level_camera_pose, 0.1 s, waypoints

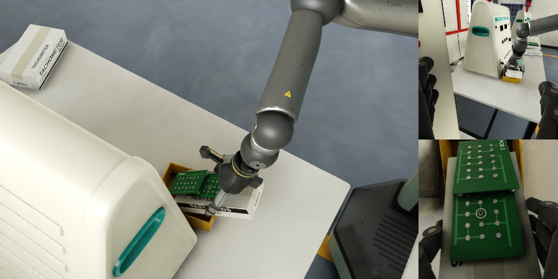R 48 934 516, -30 94 13, 36 -1 93, 94, tips 0 -59 145, 23 53 147, 0 53 147, -23 53 147. L 557 642 219, -98 7 18, 18 2 98, 126, tips 0 76 145, 23 -74 147, 0 -74 147, -23 -74 147. Camera 1755, 2 81 58, 100 -3 0
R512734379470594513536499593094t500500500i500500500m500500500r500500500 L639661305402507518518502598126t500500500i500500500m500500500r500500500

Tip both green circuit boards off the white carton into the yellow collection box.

R511732379489599505536499593080t500510501i500494500m500494500r500494500 L639660305402507518518502598126
